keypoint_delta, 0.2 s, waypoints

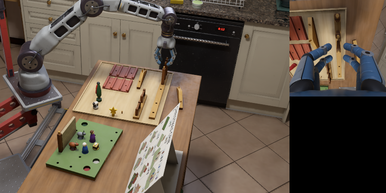R 163 1096 1863, 0 100 0, 97 0 -23, 29, tips 18 -22 147, 18 22 146, -18 22 147, -18 -23 146. Base. Camera 1253, 3 58 81, 100 -5 0

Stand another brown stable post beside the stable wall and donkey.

R503506504502500500502500500i500500500m500499499r500500500 B500500501
